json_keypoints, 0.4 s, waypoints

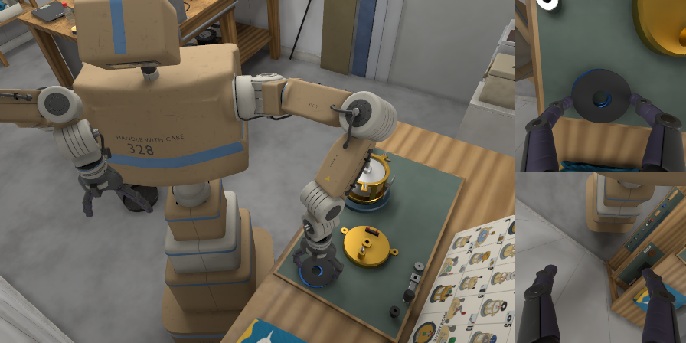R 265 -101 286, 0 0 -100, 0 100 0, 126, tips 0 -74 146, 0 74 147. L 321 380 35, 0 0 -100, 41 91 0, 85, tips 0 53 146, 0 -48 147. Base. Camera 824 284 999, -68 -5 -74, 2 100 -8
{"right": {"points": [265.3, -101.1, 405.8, 265.0, -174.2, 285.9, 265.1, -28.1, 285.7], "thumb": [0.0, -74.4, 146.1], "index": [0.0, 73.6, 146.7]}, "left": {"points": [320.8, 380.6, 155.4, 342.4, 428.1, 35.2, 299.1, 332.4, 35.5], "thumb": [0.0, 53.3, 146.5], "index": [0.0, -48.3, 147.0]}, "base": [0.0, 0.0, 0.000]}

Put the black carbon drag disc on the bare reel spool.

{"right": {"points": [265.5, -101.1, 405.7, 265.2, -174.1, 285.7, 265.3, -28.0, 285.7]}, "left": {"points": [320.8, 380.9, 154.8, 332.5, 406.5, 34.7, 309.0, 354.6, 34.9], "thumb": [0.0, 31.1, 145.4], "index": [0.0, -22.3, 144.0]}}
